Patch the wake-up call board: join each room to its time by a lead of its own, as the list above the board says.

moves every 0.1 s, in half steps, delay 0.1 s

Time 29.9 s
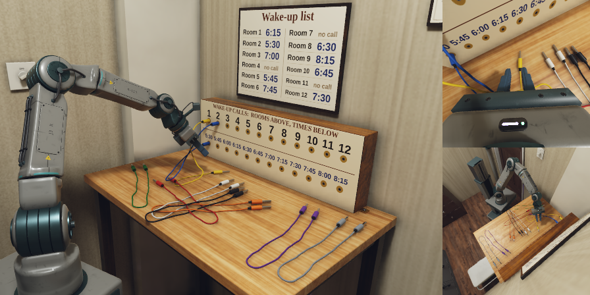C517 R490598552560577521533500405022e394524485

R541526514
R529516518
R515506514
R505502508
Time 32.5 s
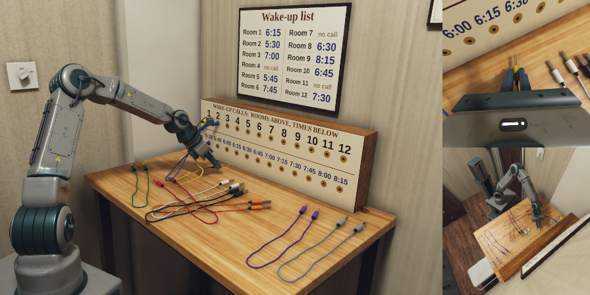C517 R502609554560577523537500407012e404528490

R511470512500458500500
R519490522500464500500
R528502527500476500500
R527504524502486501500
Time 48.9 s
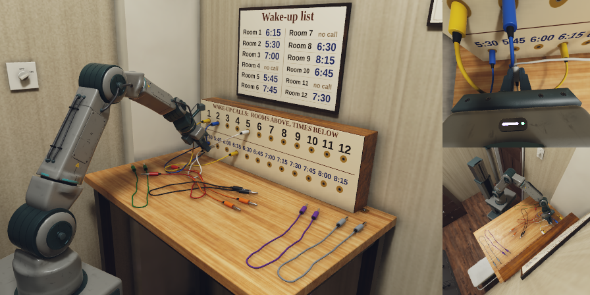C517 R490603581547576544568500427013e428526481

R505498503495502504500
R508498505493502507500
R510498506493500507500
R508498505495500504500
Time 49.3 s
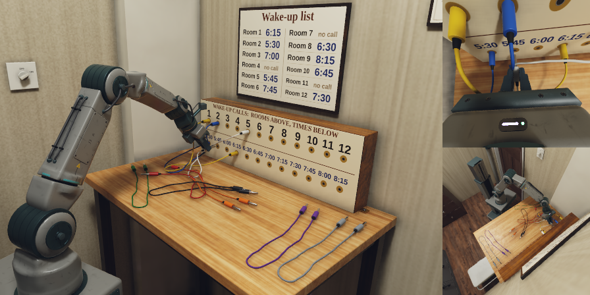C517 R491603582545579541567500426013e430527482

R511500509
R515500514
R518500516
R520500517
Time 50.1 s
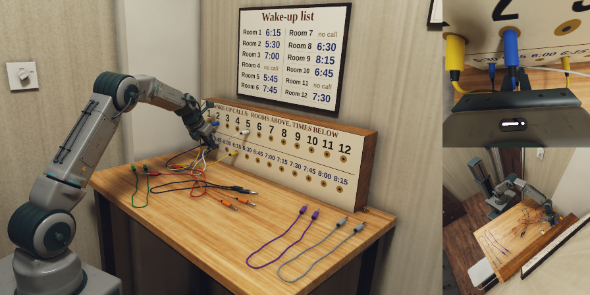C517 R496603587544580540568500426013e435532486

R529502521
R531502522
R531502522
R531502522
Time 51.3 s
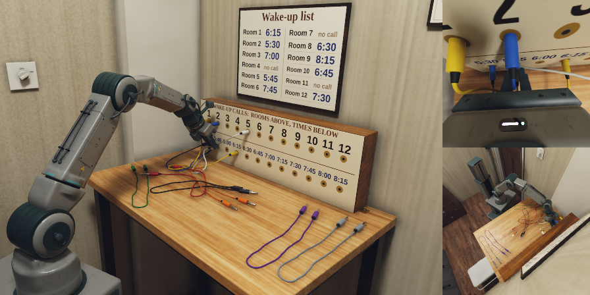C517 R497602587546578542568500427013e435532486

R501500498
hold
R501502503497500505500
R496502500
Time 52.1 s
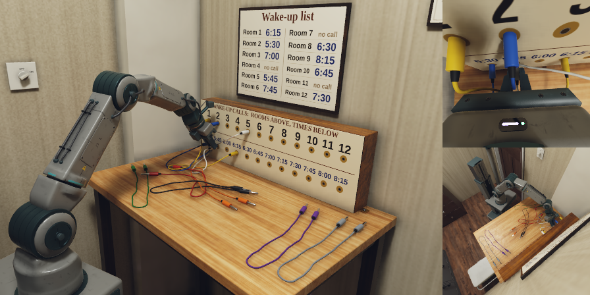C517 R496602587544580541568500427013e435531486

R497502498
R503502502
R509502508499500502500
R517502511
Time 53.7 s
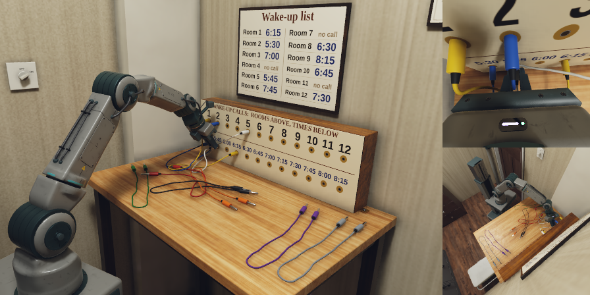C517 R497602588545579542568500427013e435531486

R469502471
R464502468
R469502474498500503500
R475502480498498503500
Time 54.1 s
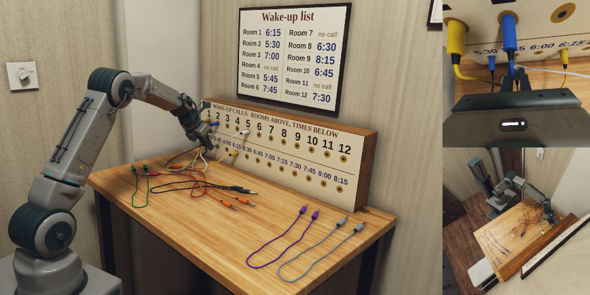C517 R492602583543581539567500426013e432528483

R467502470494500506500
R454502457492500509500
R438502445490500512500
R432504436487500513500
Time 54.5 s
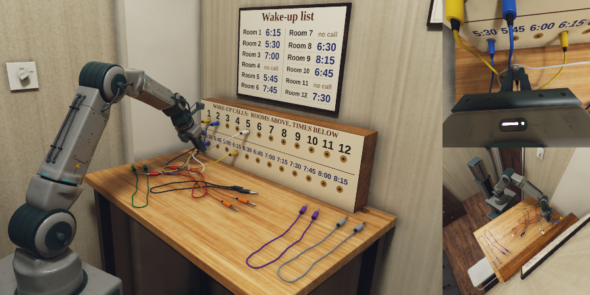C517 R484603576540584537568500426013e429524478

R432504436487500513500
R434504440488500511500
R445504452491500511500e485480464
R457502463492502509500e491486473
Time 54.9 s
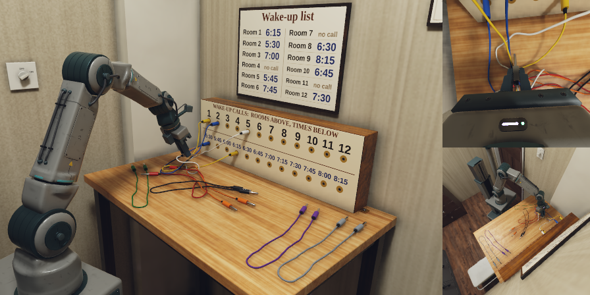C517 R470604563532590530568500427013e423518469

R479502477
R489500491498500503500
R497500498
hold
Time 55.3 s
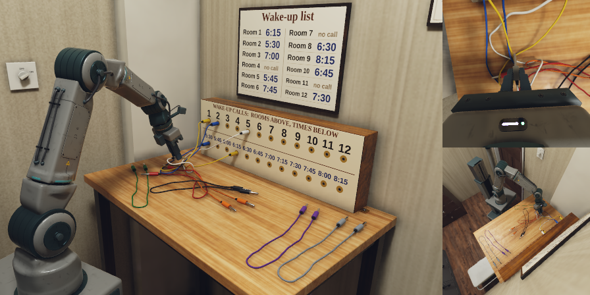C517 R464604558529592526567500426013e422516465

hold
R500500500
hold
hold
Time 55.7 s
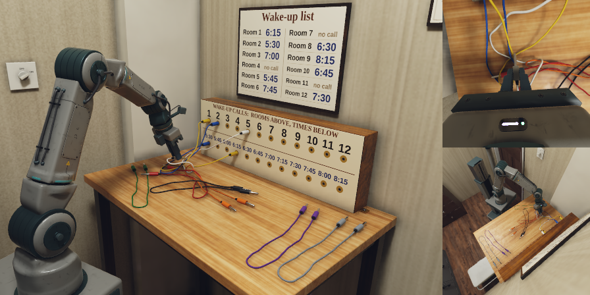C517 R464604558528592526567500426013e422516465

hold
hold
hold
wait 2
R508488498503500495500
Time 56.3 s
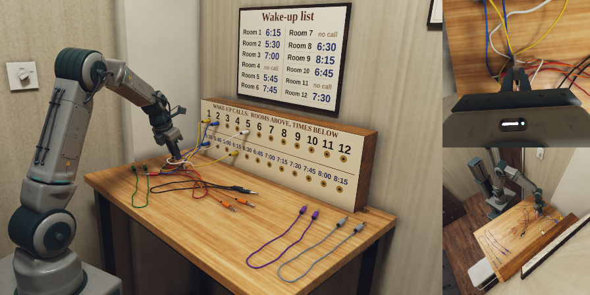C517 R464604558528592526567500426013e422516465

R521476497509500489500
R537458497515500484500
R553450505518500478500
R567460525517500480500
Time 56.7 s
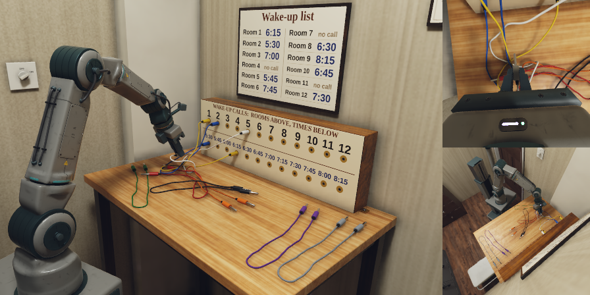C517 R468599557535588532568500426013e420514462

R573480549513500487500
R578494563508500491500
R573498567504500493500
R553504566503500495500
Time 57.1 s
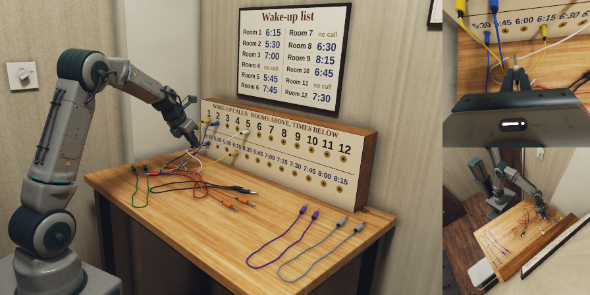C517 R483594566543581540568500426013e424517467

R532510562
R511520547
R499530532499500502500
R494534517
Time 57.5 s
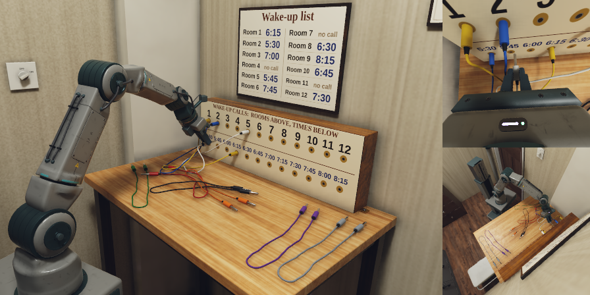C517 R491596579545580541567500426013e430524478

R496530507
R497518501
R500506500499500502500
hold
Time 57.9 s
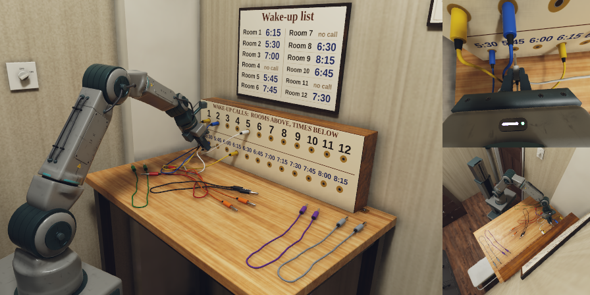C517 R490602581544580540567500426013e431526481

hold
hold
R504502505
R511504509501502498500
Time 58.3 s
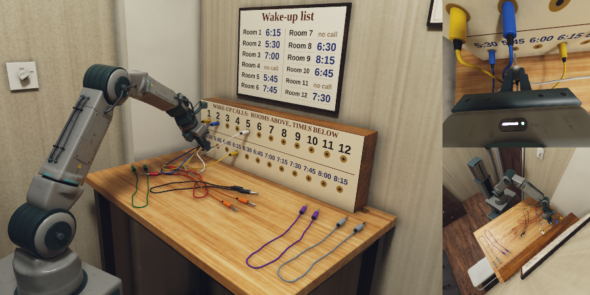C517 R490602581544581540567500426013e431527481

R516504512
R516502512
R519498514
R520500517
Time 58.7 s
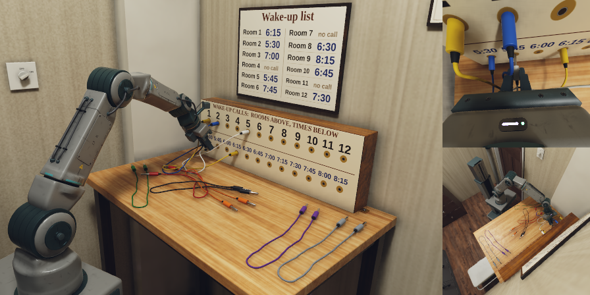C517 R493603584545580540567500426013e433529483

R522500518
R523500517501500498500
R523500517
R527500522504500498500
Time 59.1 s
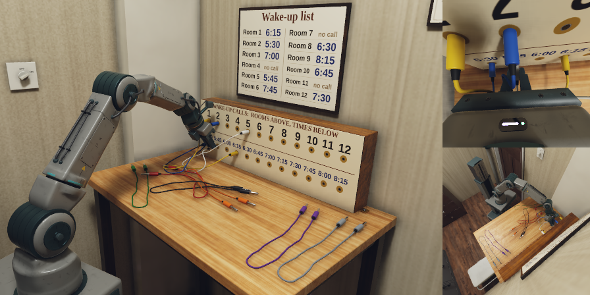C517 R496603586544581539567499426013e435532486

R527502522
R527504517502500501500
R527504517
hold
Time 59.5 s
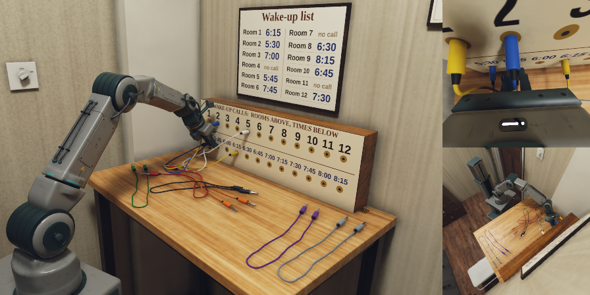C517 R497602588546578541567500426013e435532487

hold
R512502507497500505500
R503502499496500507510
R501502498496500507505
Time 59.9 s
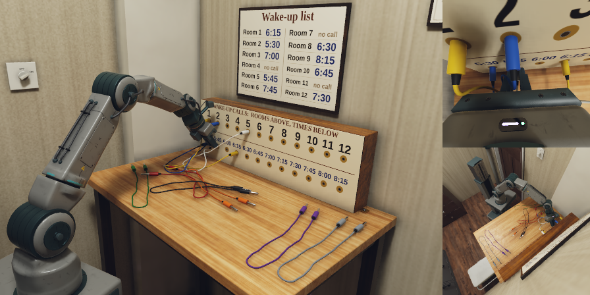C517 R497602588546578542567500426013e435532487

R498502499
R497502498
R494502494498500503482
R493502496
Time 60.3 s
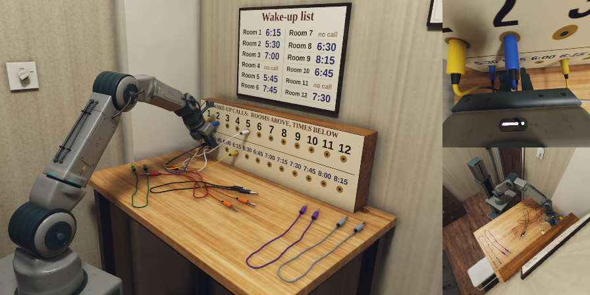C517 R497602587545579541567500426013e435531486

R495502497
R500502500
R504502505
R509502508501500503500
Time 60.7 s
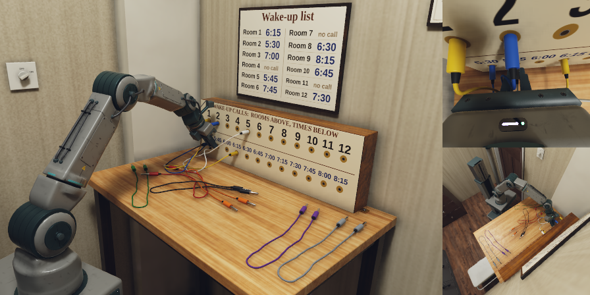C517 R497602587545579541568500426013e435531486

R512502510
R516502512502498501500
R519502512
R517502511500500500500
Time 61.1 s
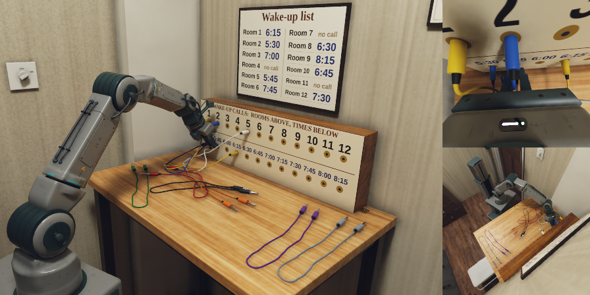C517 R497602588545579542568500427013e435532486

hold
R515502510
hold
R517502511
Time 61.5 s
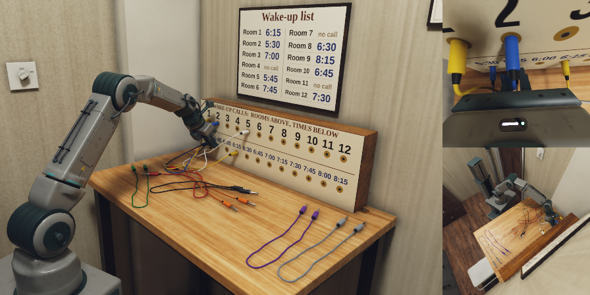C517 R497602588546578542568500427013e435532487

hold
R519504512
hold
hold
R510504506496502507500
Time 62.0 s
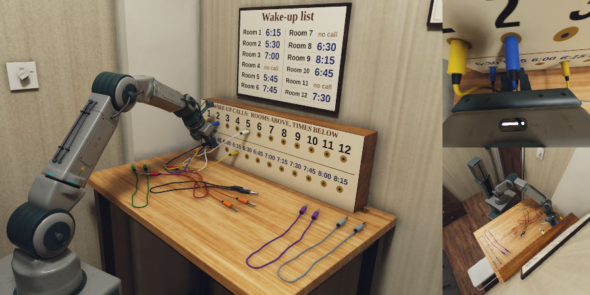C517 R497602588547578543568499427013e435532487

R503502502496502507516
R502502501
R502504501
R503504502
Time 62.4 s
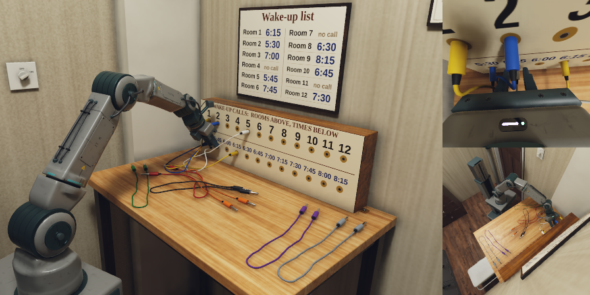C517 R497602588546578542568500426029e435532486

R503502502
R497496498497500505500
R489486491
R478468479
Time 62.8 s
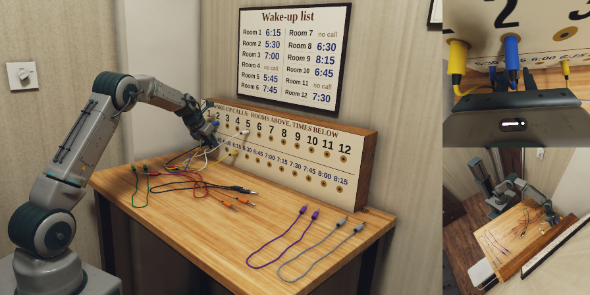C517 R497602588546579542568500426029e435531486

R464452468
R453442459e473458450
R447436453499500502493
R448436451
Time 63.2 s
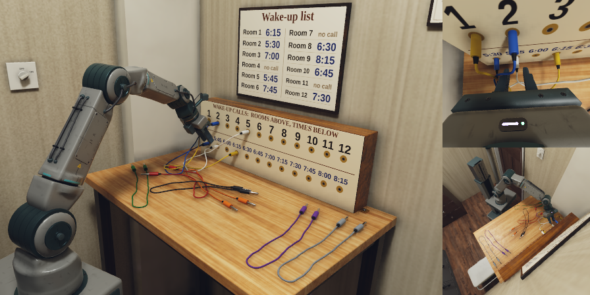C517 R490593582545580541568500427029e430525479

R449438449499502502500
R461448445500508500500
R477462438500516500500
R505490428500530500500
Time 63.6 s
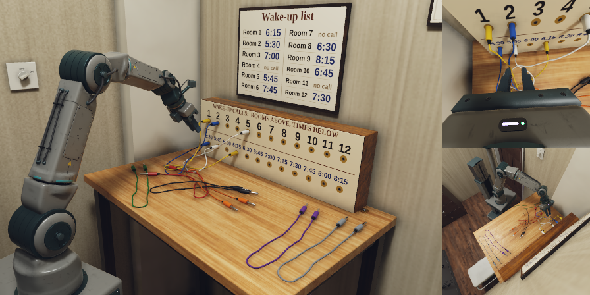C517 R480580570545580540566500425022e422516466

R532516416500542500500
R552536405501552498500
R561544399501558498500
R564548398499560497500
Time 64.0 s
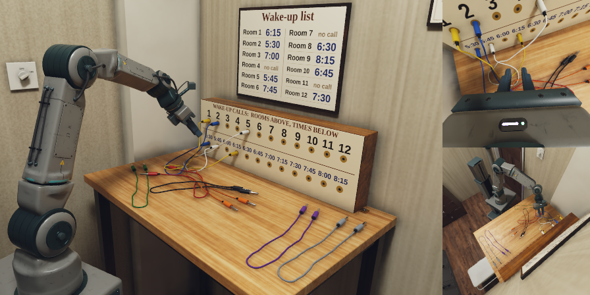C517 R485582553555579526543500410022e417513460

R567550398499560497500
R566550399499562497500
R564548398499562497500
R562548409499556497500
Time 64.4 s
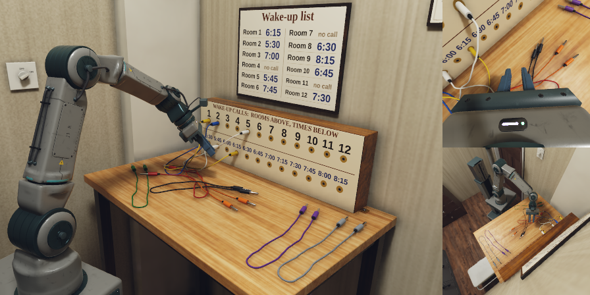C517 R499592532563578500500500400022e419514462

R561544422499548497500
R557538455498536499500
R552532485498524499500
R541524507500512500500e536526532
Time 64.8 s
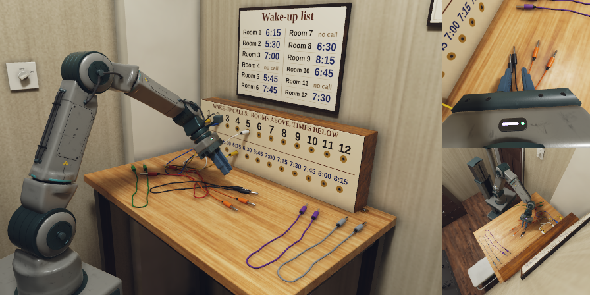C517 R512601516560577478465500406022e425518469

R530516516e528520523
R516508515e516512512
R505504510
hold
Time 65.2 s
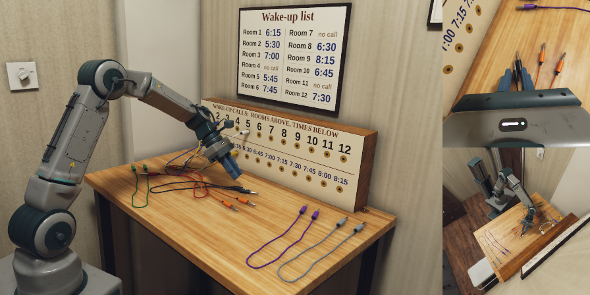C517 R518605519558577474460500408022e431523475

hold
hold
R502510501500498500500
R502524501500496500500
R502538501500494500500
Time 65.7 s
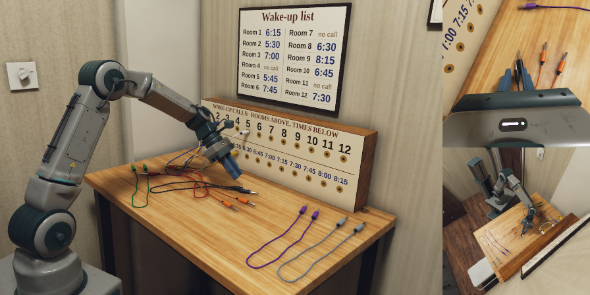C517 R519606519559577475461500408022e431523475

R500544500500494500500
R500538500
R499524502500498500500
R499510502
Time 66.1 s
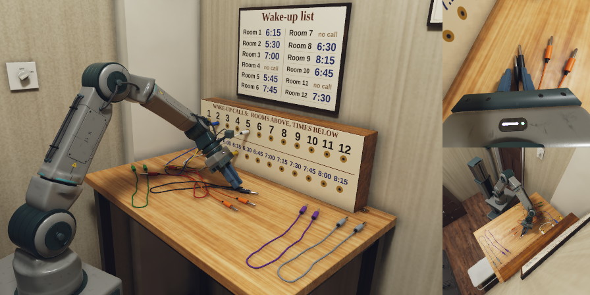C517 R519614519560577477464500407022e432525477

R500504500500500500478
hold
hold
hold
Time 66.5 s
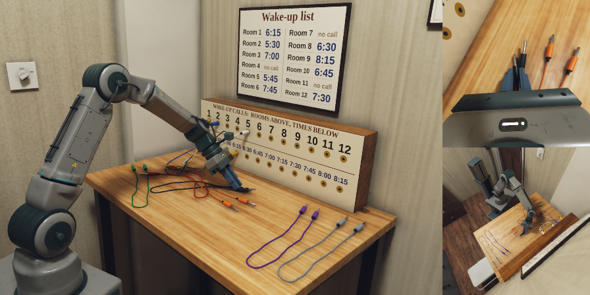C517 R519615519560577477464500407013e432525478

R499502502
R498494499
R493484496
R484464488
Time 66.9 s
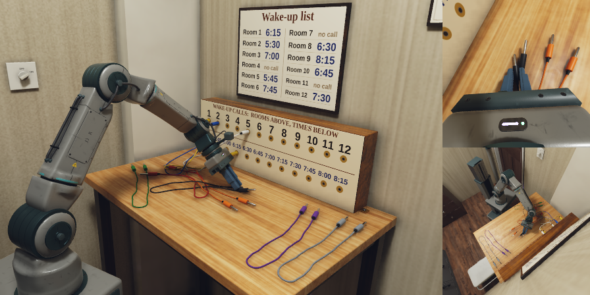C517 R519615519560577477464500407013e432525477

R472446480500498500500
R455436481500490500500
R440436493500478500500
R428436524500460500500
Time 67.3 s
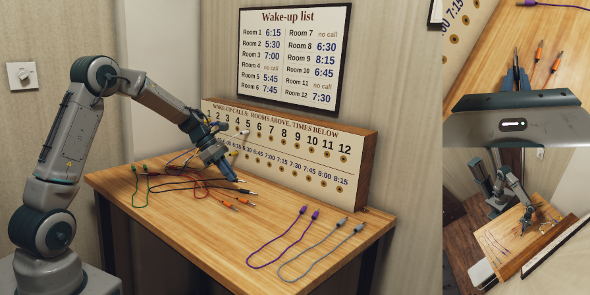C517 R513605516561577479467500406013e426519470

R423436555500444500500
R422436579500432500500
R421436588500426500500
R421436592500424500500
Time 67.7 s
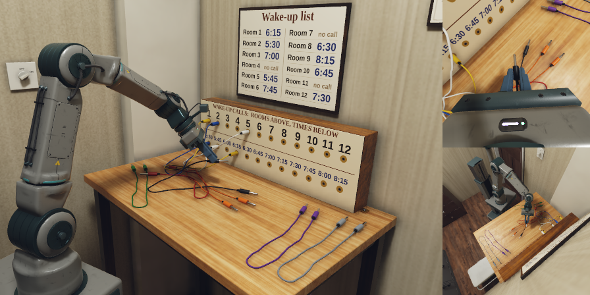C517 R497591525564577503504500400013e415512456

R424436591500426500500
R442446589500436500500
R467460586500448500500
R505482581500464500500
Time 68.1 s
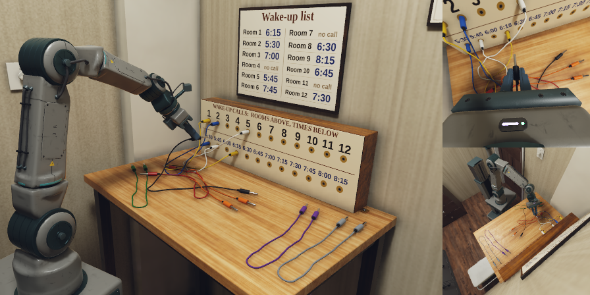C517 R482578544554577534554500416013e411510449

R540498575500480500500
R562510570
R568514564
R561514553
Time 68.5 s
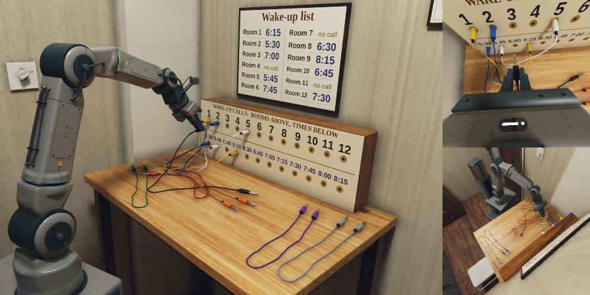C517 R487577560547577543568500426013e419513459

R548512540
R527506524
R512502510
R503498502
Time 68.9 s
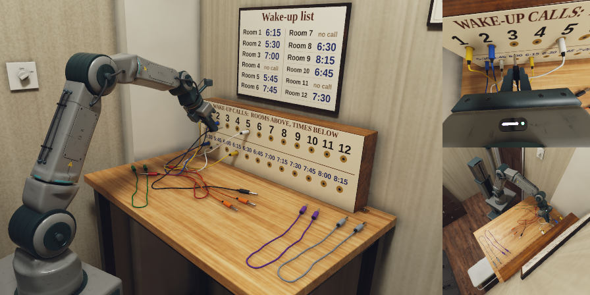C517 R497579570547577543567500426013e426519469

hold
hold
hold
R505496503500502500500
R511494509499504502500
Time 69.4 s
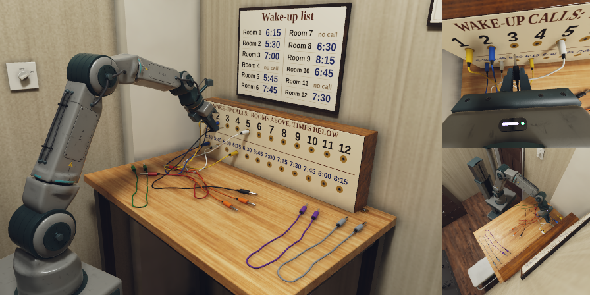C517 R498579570547577543567500426013e427519469

R511494512
R511496512499502502500
R514496511
R516500512
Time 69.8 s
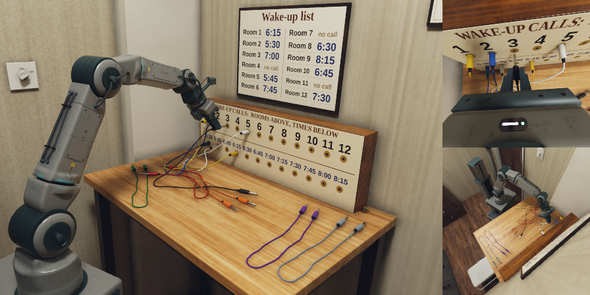C517 R500578572548577542566500425013e428521472

R518502516
R518500516
R520500517501500498500
R522500518
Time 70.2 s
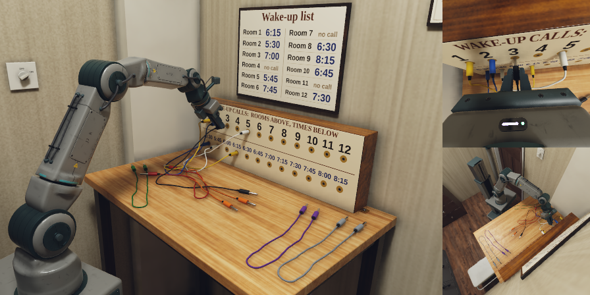C517 R503578575547578541566500425013e431523475

R523500519
R524500518502500497500
R524502518
R519502514
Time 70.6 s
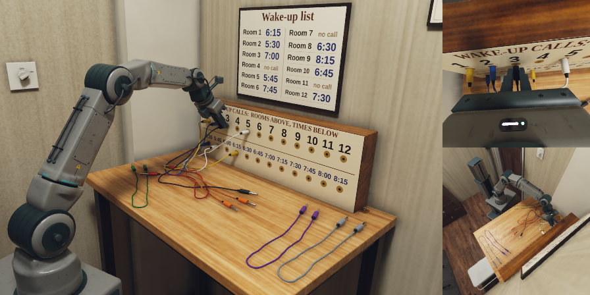C517 R506578578547578541566500425013e434526478

hold
R515500510505500496500
hold
hold
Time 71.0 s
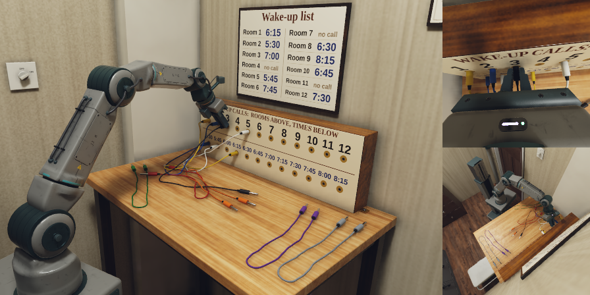C517 R507578579547578541566500425013e435527479

R508500505502502497500
R502500501501502498516
R501500498
hold
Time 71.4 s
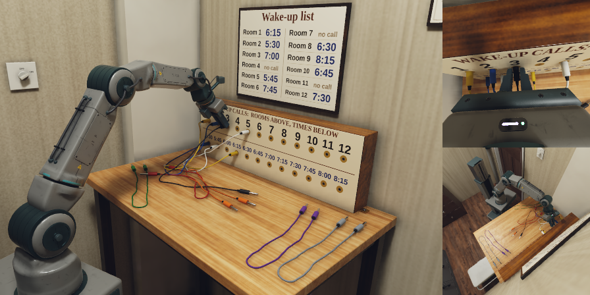C517 R507578579547578541566500425029e435527479

R497498501
R497498501
R490496494
R482490484
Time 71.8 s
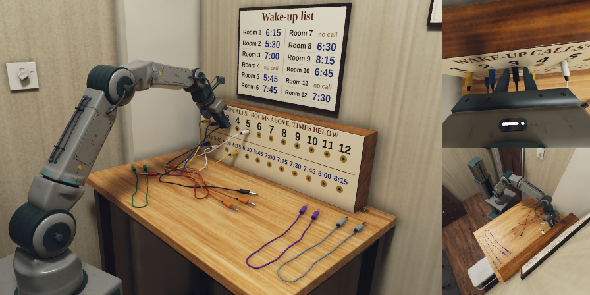C517 R507578578548578541565500424029e434526479

R465482469
R452478456
R447478441500502500500
R452484430500508500493
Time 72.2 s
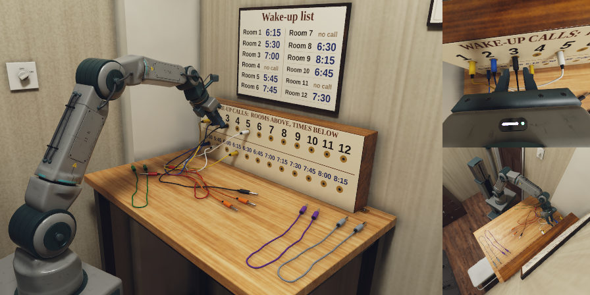C517 R500575573548577542566500424029e428521472

R476502419500518500500
R500520410499528502500
R530542400499540502500
R545554394500546500500
